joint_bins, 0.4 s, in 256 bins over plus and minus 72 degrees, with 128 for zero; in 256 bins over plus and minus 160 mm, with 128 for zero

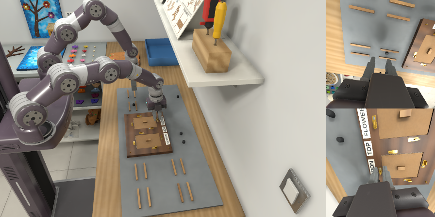R joints -27 60 22 45 -2 50 112, 553 56 863, 5 0 -100, -99 -10 -5, 15. L joints 12 38 6 108 2 26 -14, 449 271 923, 2 -1 -100, 0 -100 1, 32. Torso joints 734. Base. Camera 398 -914 1709, 15 77 -62, 99 -16 3

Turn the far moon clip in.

126 135 123 121 129 133 137 39 137 133 129 124 126 128 120 87 128 128 128 128
